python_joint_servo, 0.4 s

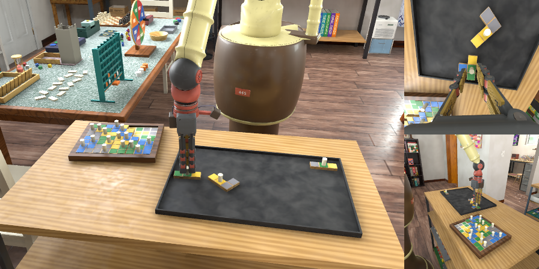R joints 0 41 33 73 0 32 62, 664 -2 55, 0 0 -100, 88 47 0, 28. Torso joints 383. Camera 1436 408 668, -78 -37 -51, -43 90 0
arm.servo_j([0.006, 0.714, 0.583, 1.282, 0.003, 0.559, 1.074])
arm.gripper.move(0.028)
torso.move(0.383)

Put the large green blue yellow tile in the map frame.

arm.servo_j([0.005, 0.729, 0.588, 1.274, 0.003, 0.545, 1.074])
